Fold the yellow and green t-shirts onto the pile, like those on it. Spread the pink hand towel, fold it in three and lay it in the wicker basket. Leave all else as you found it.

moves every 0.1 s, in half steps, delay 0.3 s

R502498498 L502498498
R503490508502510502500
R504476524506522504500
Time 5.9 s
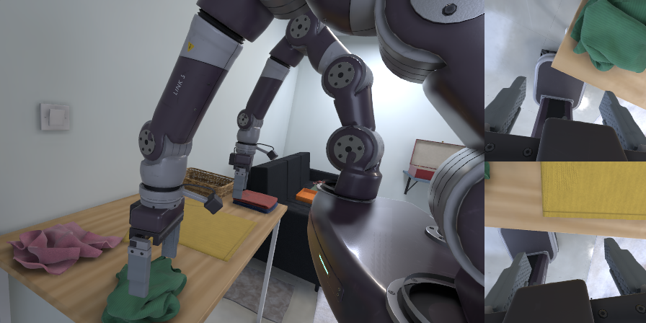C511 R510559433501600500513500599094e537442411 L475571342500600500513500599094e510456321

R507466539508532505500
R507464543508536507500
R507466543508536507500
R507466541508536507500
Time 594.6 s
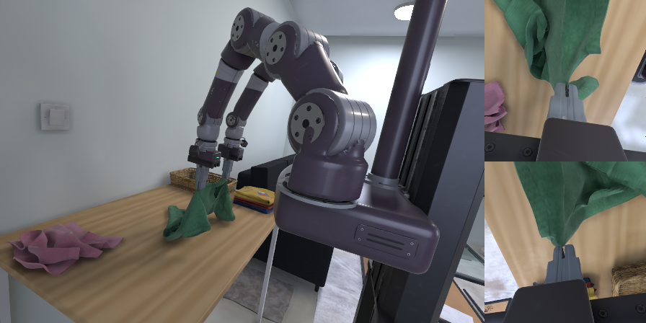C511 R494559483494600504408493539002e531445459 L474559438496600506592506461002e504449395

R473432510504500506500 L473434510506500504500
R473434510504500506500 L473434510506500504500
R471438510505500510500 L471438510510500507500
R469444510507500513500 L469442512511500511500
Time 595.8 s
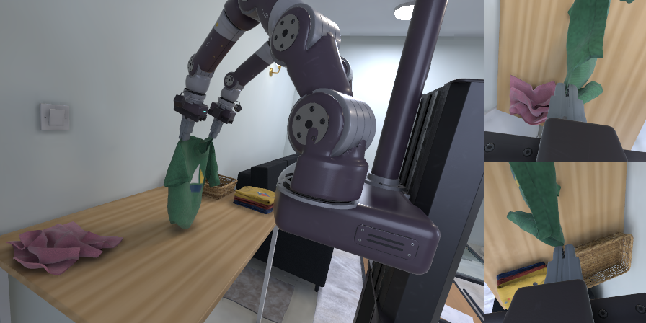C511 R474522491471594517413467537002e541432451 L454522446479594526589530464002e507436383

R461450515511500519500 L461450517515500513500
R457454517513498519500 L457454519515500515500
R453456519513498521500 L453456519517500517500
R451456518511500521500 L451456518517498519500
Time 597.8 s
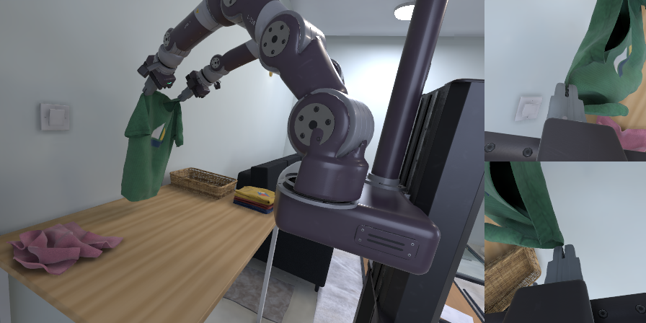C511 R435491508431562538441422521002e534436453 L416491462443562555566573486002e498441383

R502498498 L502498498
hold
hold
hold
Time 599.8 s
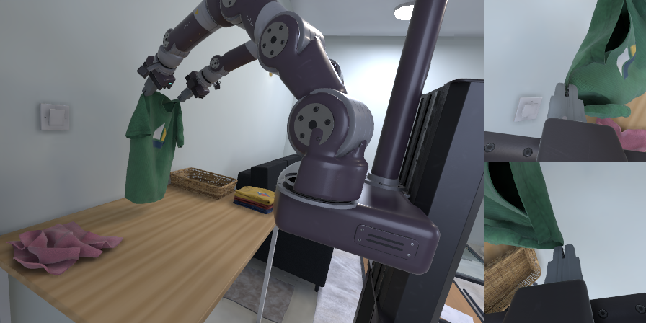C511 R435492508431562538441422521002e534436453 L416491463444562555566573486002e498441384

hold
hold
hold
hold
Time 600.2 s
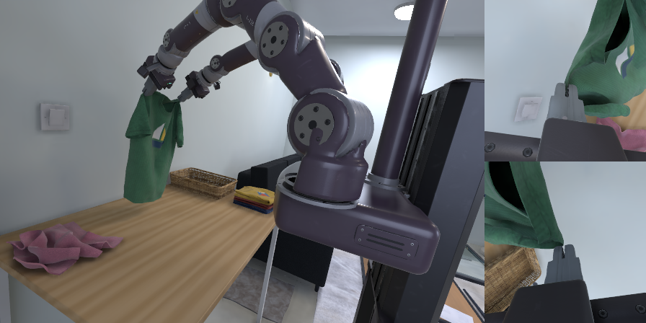C511 R435492508431562538441422521002e534436453 L416491463444562555566573486002e498441384

hold
hold
hold
hold
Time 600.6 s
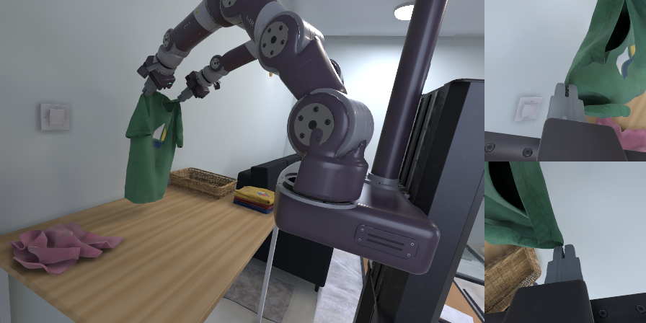C511 R435492508431562538441422521002e534436453 L416491463444562555566573486002e498441384

hold
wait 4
R504502496507492492500 L504502496492508505500
R504508494513484485500 L506508496483516509500
R504510496515482481500 L506510496479518509500
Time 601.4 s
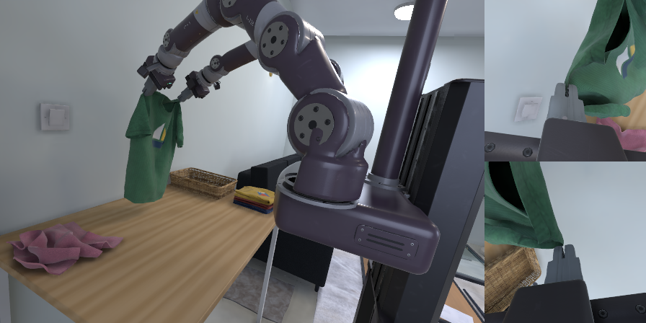C511 R435492508431562538441422521002e534436453 L416491463444562555566573486002e498441384

R506510496515482481500 L504510496477518508500
R506508496515480481500 L504508494477520508500
R506508494513480481500 L506508494479520509500
R506510494513480481500 L506508494479520509500
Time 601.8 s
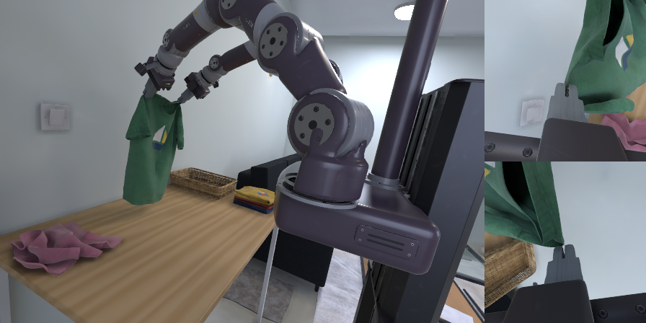C511 R436494508435566536431428506002e533437454 L416494462446566552560574468002e497442384

R506510494513480483500 L506510496479520509500
R506508496513480483500 L506510496479520509500
R506508496513480483500 L506512496479522507500
R506510496513478481500 L506510494479522507500
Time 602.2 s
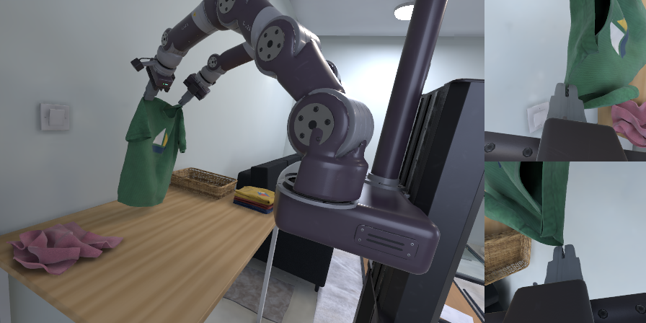C511 R437497507439572534422439488002e531438455 L417496462450571549549570449002e496444386

R506510494511478483500 L506508494479522507500
R504510494511478483500 L506510494479522507500
R506510494511478483500 L506510496481522507500
R506510496511478483500 L506510496481522507500
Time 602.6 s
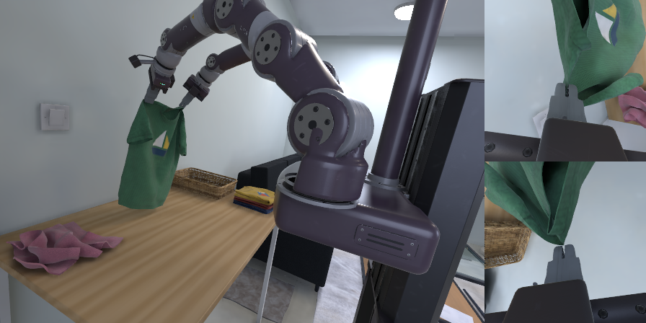C511 R438499507443576531418451471002e530439456 L418499461454576545537563432002e495446387

R506508496511480485500 L506508494484522505500
R504506496507486490500 L504504496490514503500
hold
hold
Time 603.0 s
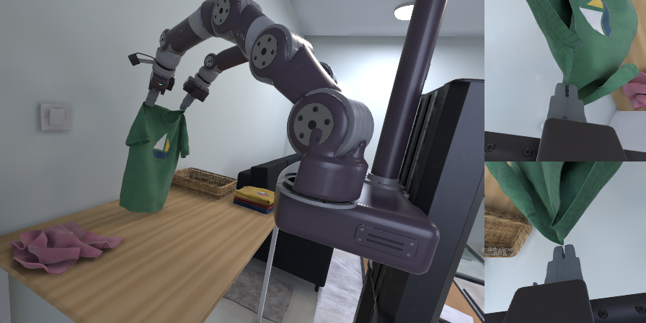C511 R438501507448581529419464455002e528440456 L419501461458580542522554419002e494448388

L502496496
hold
hold
R502496496 L502498496
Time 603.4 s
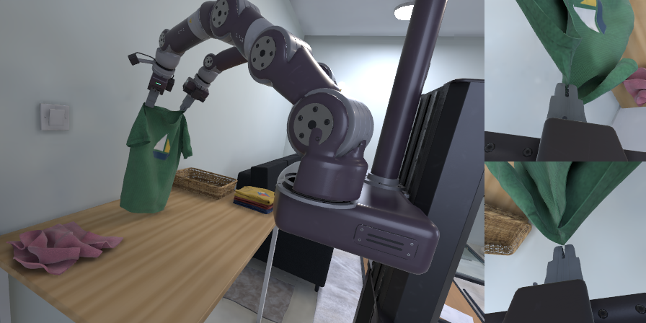C511 R439502507449581528419465452002e528441457 L419501461458581542520553417002e494449389

L502496494
hold
R502496496
hold
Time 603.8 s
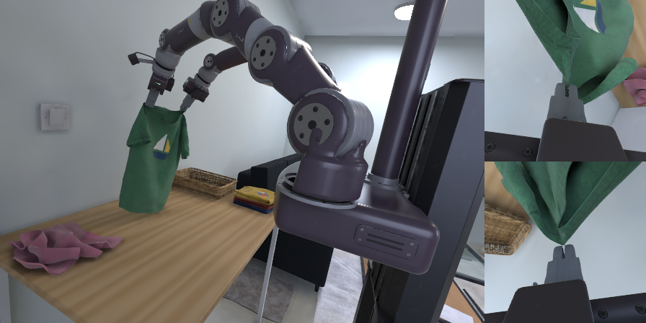C511 R439502506449581528419465452002e528441457 L419501461458581542520553418002e494448389

hold
hold
hold
hold
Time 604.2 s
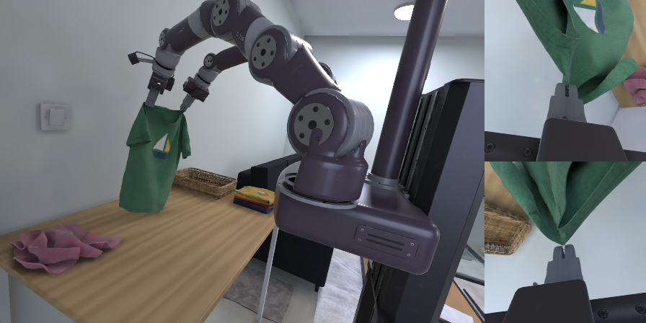C511 R439501506449581528419465452002e528440456 L419501461458581542520553418002e494448388

hold
hold
hold
hold
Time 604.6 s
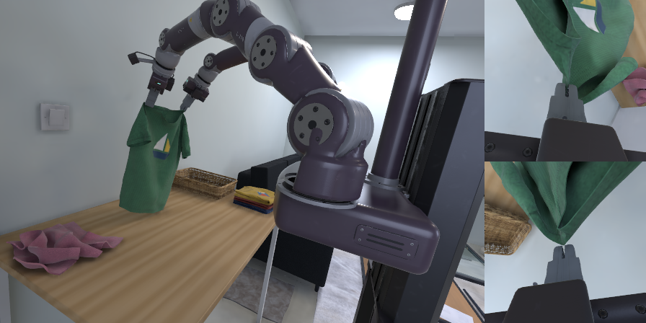C511 R439501506449581528419465452002e528440456 L419501461458581542520553418002e494448388

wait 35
R494498506497510510500 L490498499510490501500
R483498513493522520500 L478498500520478499500
R477498514490526525500 L472498504524474498500
R475496510490526525500 L473496508526474498500
R475496510488526525500 L473496508528474498500
R473496508488524527500 L475496508528474498500
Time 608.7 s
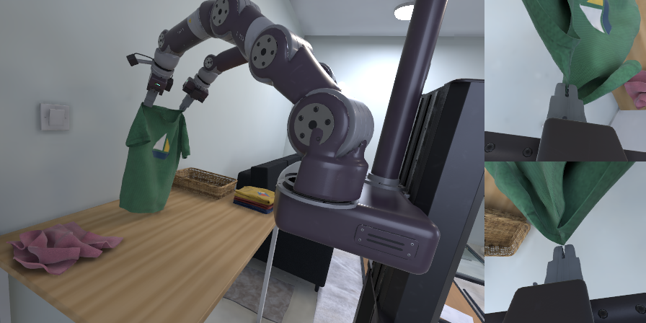C511 R436502508445577531418457462002e527442457 L416501461455577544528560425002e493449388

R475498508488522527500 L475498508528476496500
R477502508486522527500 L477502508528478496500
R490518503482522521500 L490520501525478492500
R504538496481520513500 L504538496517480485500
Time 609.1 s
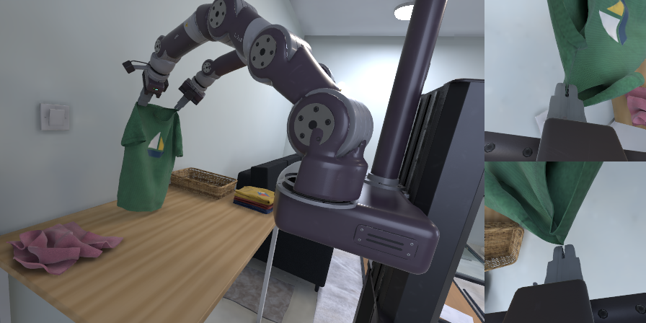C511 R430501511437569535423439481002e526444458 L410501464447569549542572444002e492450388

R513550493479518507500 L513548493513482481500
R517552491480518505500 L517552491511482481500
R529556486484514499500 L527558486505486482500
R541560481486510495500 L541562481499492484500
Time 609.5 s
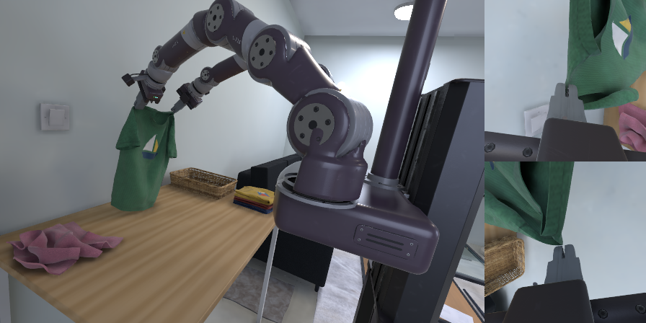C511 R429507512434566536430429500002e524446458 L408507464445566551555575463002e491452389

R548562477487508491500 L548562475497494484500
R550564478487506489500 L550562476497494484500
R548564477489506489500 L550564478495494482500
R548564477489508489500 L548564477495494482500
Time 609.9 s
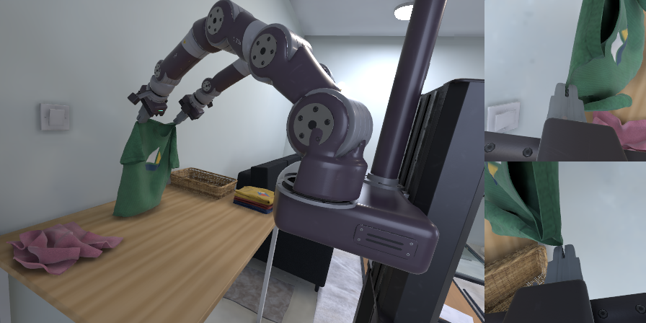C511 R435520509438571534430431516001e525447458 L415520462449570549566569471002e492452389

R548564477489508489500 L548564477495494484500
R550564478489506489500 L548564475495494484500
R552560478491504489500 L550560476493496485500
R554556476493502489500 L554558476493498489500
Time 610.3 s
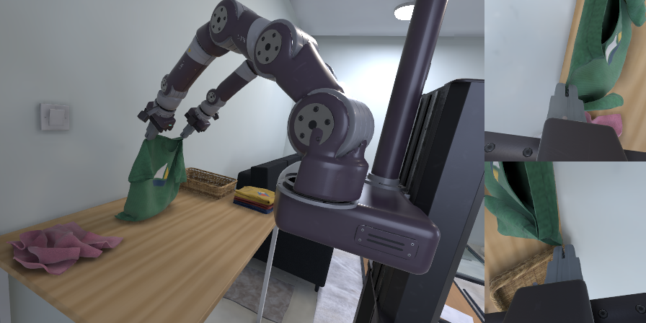C511 R445533505445578531426438525002e526448458 L424533457456578545576559472002e494452390

R554554476495502490500 L554554476493500491500
R554556476495500490500 L554556474493502489500
R554556476495500490500 L554556474493502489500
R554556476495500490500 L554556474493500489500
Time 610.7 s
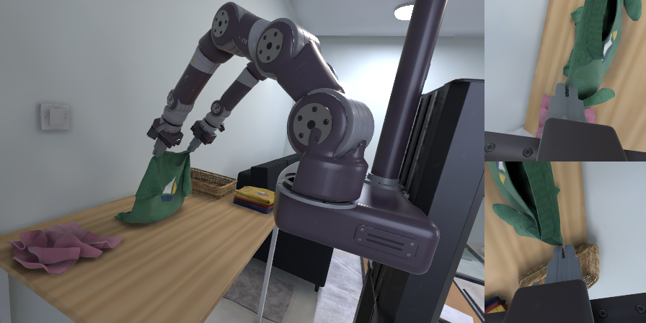C511 R455546500452583527422445531002e526449459 L435546453462583540581551472002e495453391

R556556476495500488500 L554554476493500489500
R554554476495500488500 L554554476493500491500
R554554476495500488500 L556556474493500491500
R556556476495502490500 L556556476493500491500
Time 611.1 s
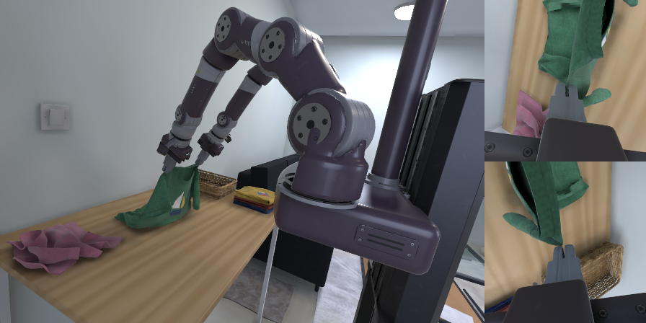C511 R466558496458587525419452533002e526452460 L446558448468588536585544469002e496455393

R558554474495502490500 L558554474493502491500
R560552472497500490500 L560552472493502489500
R562552472497500490500 L562552472493500489500
R562552472497500492500 L564552473495500492500
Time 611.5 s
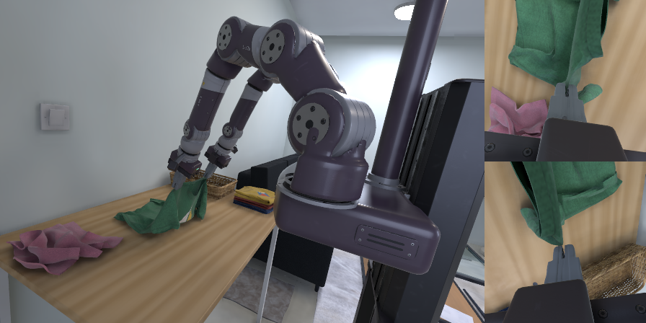C511 R477570491465591521415460535002e525456461 L457570444474591532587536467002e497459396

R562552472495500492500 L564552473495502492500
R562552472495500492500 L564550475495502492500
R562550472497500492500 L562552472495500492500
R562548472497500492500 L562550472495500492500
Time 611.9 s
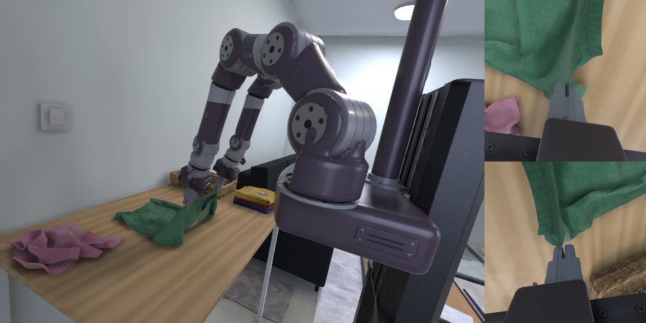C511 R490582485471594518413467536002e524462463 L470581438480594527589529465002e500464399

R562540472497500492500 L564540471495500492500
R562530472497500492500 L564530471494502494500
R564524471498500494500 L564524471494502494500
R564524471498502494500 L564524471496500494500
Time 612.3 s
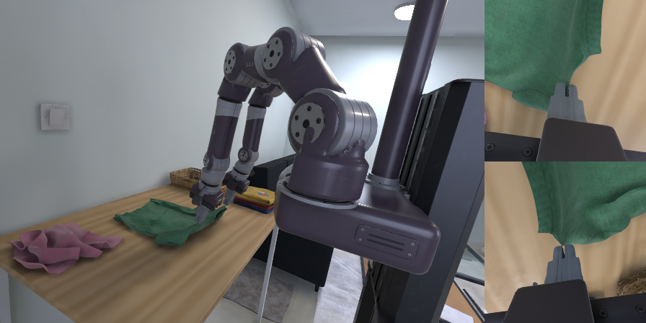C511 R503592480477596515411473537002e524469466 L482592433485596524590523464002e503470403

R564524471498500494500 L562524470496500494500
R558522474496500494500 L558522470496500494500
R537512483498500496500 L537512483
Re472512526 L515504493e496502528
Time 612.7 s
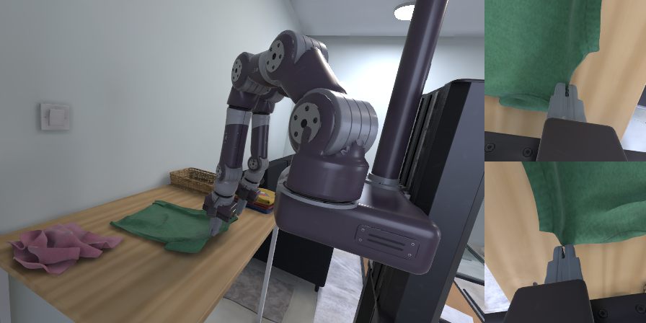C511 R516598475482597514410478538002e525473467 L496598427489597521591518463002e508473406

R502498496e494500506 L502500496e488498529
hold
L500498498500500500500
hold
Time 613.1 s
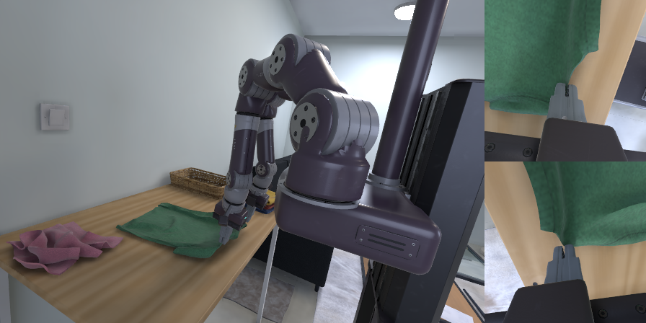C511 R522600472484598512410480538002e525475469 L502600424491598519591515462002e509474410

hold
hold
hold
hold
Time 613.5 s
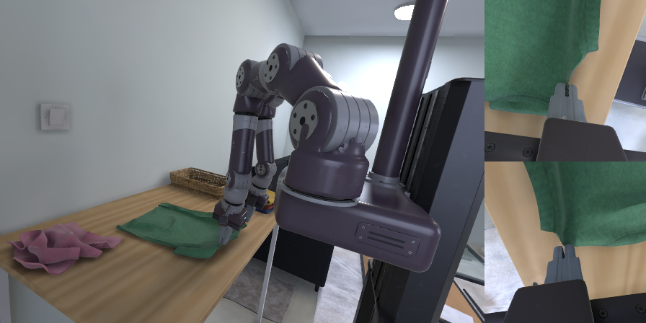C511 R522601472484598512410480538002e525475469 L502600424492598519591515462002e509474411

hold
hold
hold
hold
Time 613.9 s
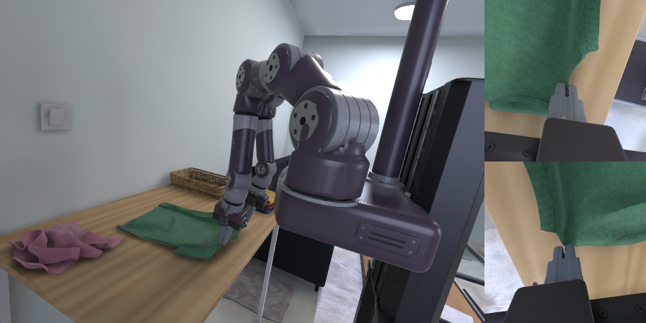C511 R522601472484598512410480538002e525475469 L502600424492598519591515462002e509474411

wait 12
R506510496 L506510496
R513520493 L513520493
R517524491 L515524493
R517524491 L517524491
R519528491 L519528489
R519528491 L519528489500500498500
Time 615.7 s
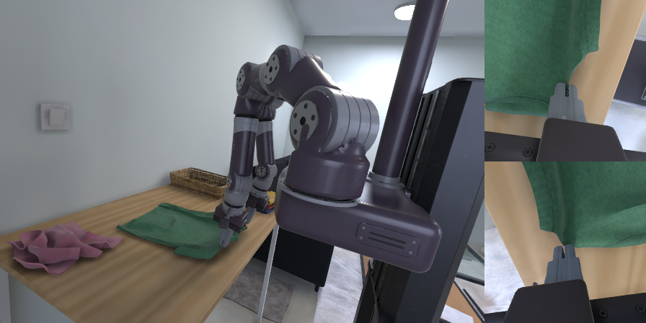C511 R523603471484598512409480538002e525478469 L503602424492598519591515462002e509476411

R513516493 L513518493
hold
hold
R502498498
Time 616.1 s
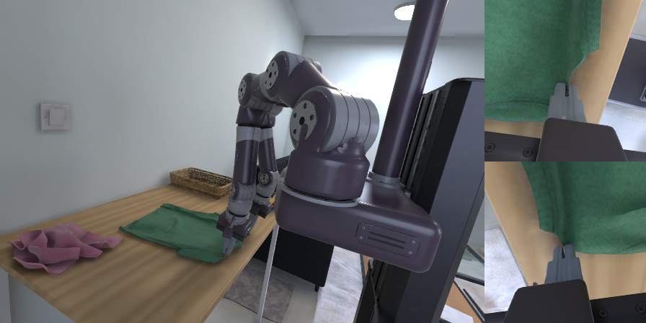C511 R527609470484598512409480538002e525485471 L507609423492598519591515462002e511483413

hold
hold
hold
R504498494502500500539 L504498496502500500538
R509496493 L508496495
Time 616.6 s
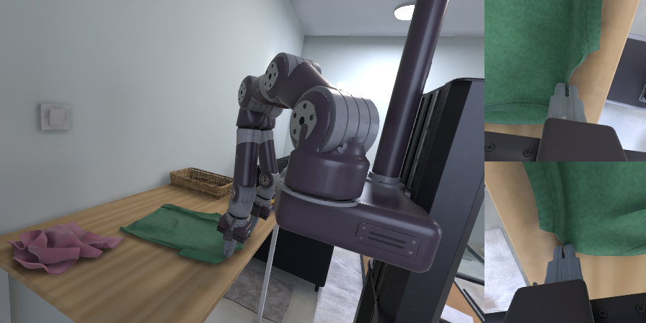C511 R527610470484598512410480538002e525485471 L507609422492598519592514462002e511483413

R508490495 L511490493
R506480498500502498500 L506484494
R504460502496506496500 L500470494498498498500
R502440506494508496500 L497456492494494498500
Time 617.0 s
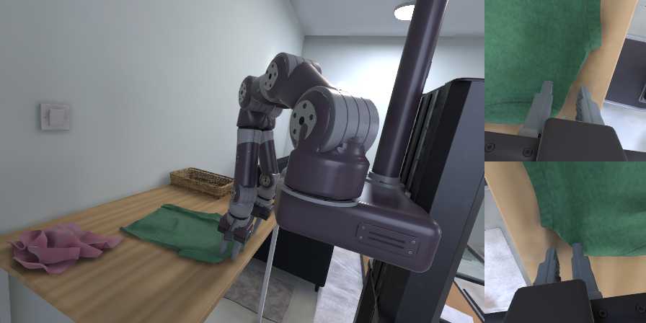C511 R528609469484598513410480538041e525485471 L508609422492598520592515462040e512482413

R501428510492510495500 L495448490494492496500
R501428514492512493500 L495448490494490496500
R490432531496518498500 L491448489494490498500
R478438549500522502500 L489450487494490498500
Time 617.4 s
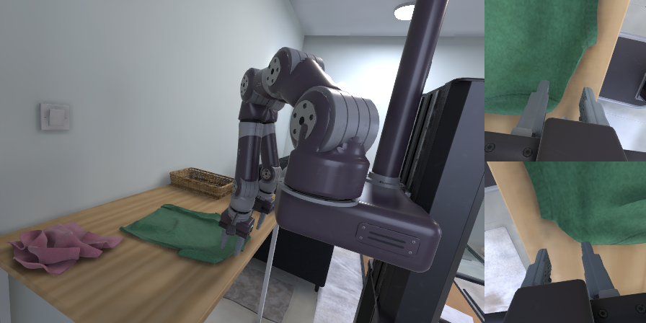C511 R529602470486598512410482541041e527477471 L508603421493598518592513464040e512477412

R476440558500524504500 L481454479494488498500
R474440558500524504500 L472458472494484498500
R474440558502524504500 L468460470496484498500
R474440558502524504500 L468460468496484498500
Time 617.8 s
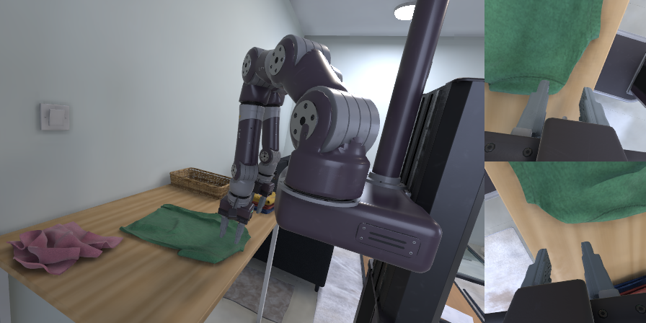C511 R526587478488599510417485553041e534459471 L506591419494599513595509471040e511463407

R474442558502524504500 L470460466496482498500
R476442560502524504500 L470460468496482498500
R476440558502524504500 L470460470494482498500
R478444555500522504500 L470462470494484498500
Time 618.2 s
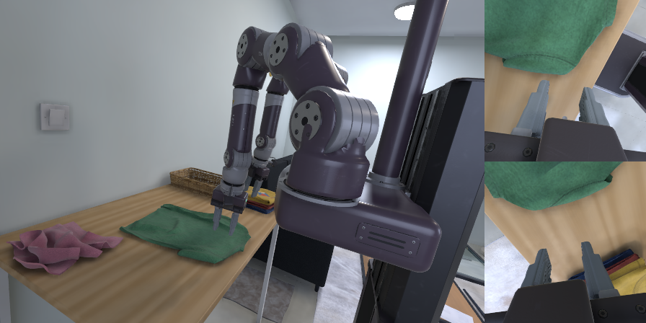C511 R520574491488598513428482567041e539449471 L499583413495599509598507482040e506455400

R487464535500514504500e506482506 L481474481e492482477
R495486512 Le497494492
L500498498500498500500
L500500498
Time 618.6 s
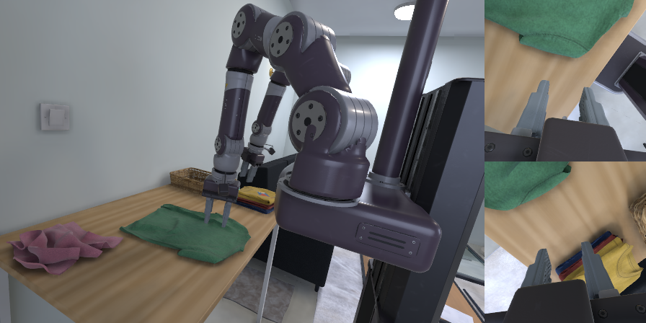C511 R515563503487598515440480578041e542444471 L493575407496600506600504494040e503449393

hold
B500496506
B500490517
R502498500 B499483531
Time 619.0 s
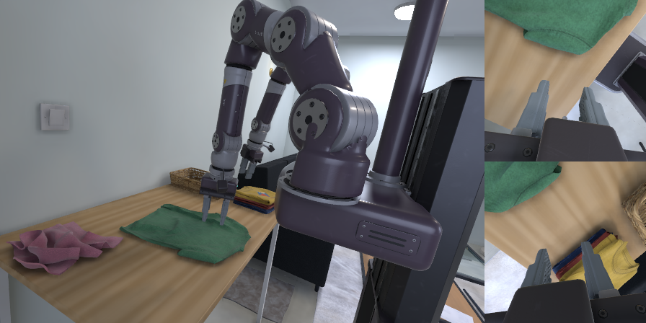C511 R515563503487598515441480578041e542443471 L493575407496600505600504495040e503449393

B499476543
B500469553
B500463562
B500460570
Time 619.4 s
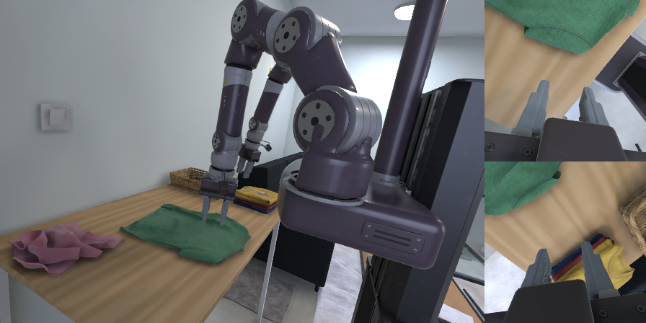C511 R509563504486598515437480575041e537443474 L493575405496600505600504501040e505449393

B501457576
B501455579
B501454580
B501455579
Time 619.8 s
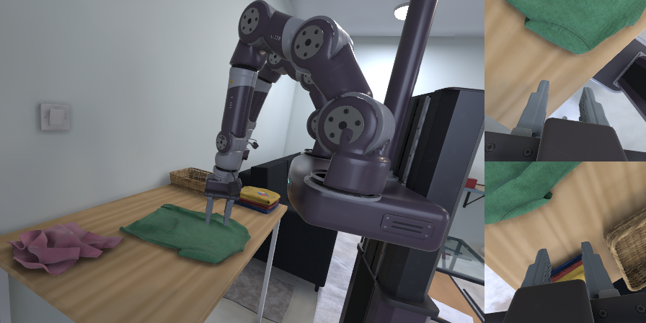C511 R496563505484598512426480564041e529443479 L496575406495600504598504517040e509449395

B501456576
B500459571
B500464563
B500469554
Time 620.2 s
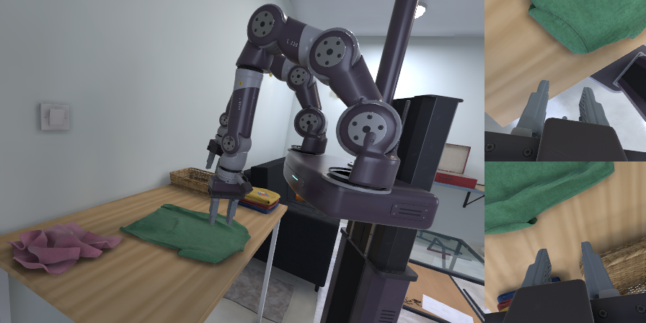C511 R474563502481598507412480543041e510443486 L499575406494600503591504541040e515449399

B500475544
B500481533
B500489519
hold
